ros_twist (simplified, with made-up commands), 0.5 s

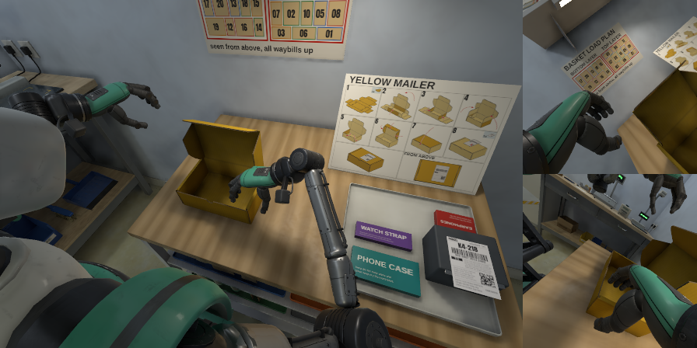R 433 -113 860, -14 23 -96, 4 97 23, 72, tips 15 1 124, 21 89 125, 4 89 125, -13 88 122, -28 99 105. L 490 164 1068, 52 -16 -84, -79 28 -54, 44, tips 15 -17 125, 21 -76 125, 4 -77 125, -12 -77 121, -28 -79 109. Base. Camera 101 -327 1392, 61 30 -73, 35 -93 -9

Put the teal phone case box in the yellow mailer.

right_twist: {linear: {x: -0.040, y: -0.056, z: 0.069}, angular: {x: -0.18, y: -0.13, z: -0.48}}
right_gripper: {position: 0.090}
right_thumb: {thumb_x: 0.000, thumb_y: -0.003, thumb_z: 0.000}
right_index: {index_x: 0.000, index_y: 0.007, index_z: 0.000}
right_middle: {middle_x: 0.000, middle_y: 0.009, middle_z: 0.000}
right_ring: {ring_x: 0.000, ring_y: 0.008, ring_z: 0.000}
right_little: {little_x: -0.002, little_y: 0.006, little_z: -0.004}
left_twist: {linear: {x: 0.000, y: 0.001, z: -0.001}, angular: {x: 0.00, y: 0.00, z: 0.00}}
left_gripper: {position: 0.044}
left_thumb: {thumb_x: 0.000, thumb_y: 0.000, thumb_z: 0.000}
left_index: {index_x: 0.000, index_y: 0.000, index_z: 0.000}
left_middle: {middle_x: 0.000, middle_y: 0.000, middle_z: 0.000}
left_ring: {ring_x: 0.000, ring_y: 0.000, ring_z: 0.000}
left_little: {little_x: 0.000, little_y: 0.000, little_z: 0.000}
cmd_vel: {linear: {x: 0.000, y: 0.000}, angular: {z: 0.000}}
